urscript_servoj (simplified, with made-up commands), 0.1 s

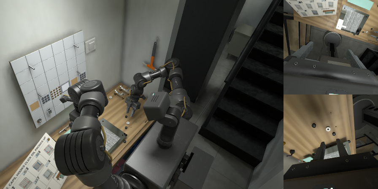R joints 102 61 -124 115 -54 5 65, 433 -358 134, 1 27 -96, -97 23 6, 36. L joints 168 15 -127 112 -48 65 -172, 363 133 565, 0 0 -100, 0 -100 0, 110. Torso joints 798. Base. Camera -54 507 1315, 31 -64 -70, -84 -53 12
right: servoj([1.7723, 1.0694, -2.1631, 2.0029, -0.9374, 0.0854, 1.1272])
right: rq_move(171)
left: servoj([2.9379, 0.2618, -2.2102, 1.9609, -0.8343, 1.1342, -3.0078])
left: rq_move(0)
set_torso([0.798])
set_base([0.000, 0.000, 0.0000])

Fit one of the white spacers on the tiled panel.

right: servoj([1.6493, 1.0833, -2.1498, 1.9168, -0.8513, 0.0698, 0.8932])
left: servoj([2.9370, 0.2623, -2.2095, 1.9627, -0.8340, 1.1327, -3.0064])
set_base([0.000, 0.000, -0.0004])
